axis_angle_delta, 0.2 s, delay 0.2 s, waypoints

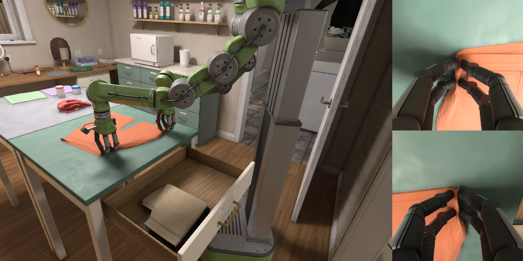R 434 23 159, 1 0 -100, -88 48 0, 2, tips 18 -12 147, 18 6 148, -18 9 148, -18 -10 148. L 630 260 159, 1 0 -100, 85 -53 1, 0, tips 19 9 146, 18 -6 147, -18 -8 146, -18 8 147. Base. Camera 212 992 653, 6 -89 -45, -99 -9 5

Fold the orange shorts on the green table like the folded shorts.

right position: -0.1 0.0 0.4; rotation: -0.12 0.99 0.05 0.5; gripper: 0.0; thumb: 0.0 3.3 -2.1; index: 0.0 -4.3 -3.6; middle: 0.0 -4.5 -3.5; ring: 0.0 4.6 -3.5
left position: -0.1 0.2 0.2; rotation: 0.74 0.43 0.51 0.1; thumb: 0.0 -3.2 -2.1; index: 0.0 4.4 -3.5; middle: 0.0 4.1 -3.1; ring: 0.0 -4.3 -3.3
base: 0.0 0.0 0.0
